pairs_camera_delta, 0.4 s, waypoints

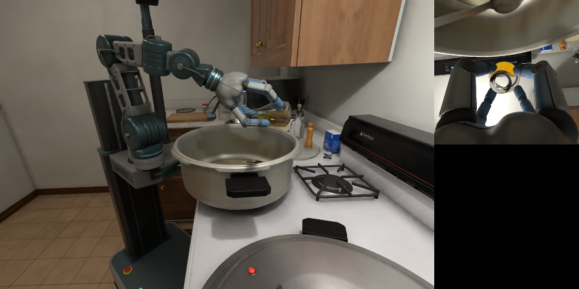R 145 -97 575, 88 45 14, 38 -86 34, 56, tips 0 -40 157, 31 0 157, 0 35 157, -44 0 157. Camera 1276, -5 -93 -35

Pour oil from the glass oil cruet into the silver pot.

position x=-4 y=-7 z=-2 rotation rx=-0.3 ry=+2.7 rz=-8.5 grip=-15 thumb thumb_x=+0 thumb_y=+23 thumb_z=-9 index index_x=-32 index_y=+0 index_z=-17 middle middle_x=+0 middle_y=-33 middle_z=-16 ring ring_x=+34 ring_y=+0 ring_z=-13
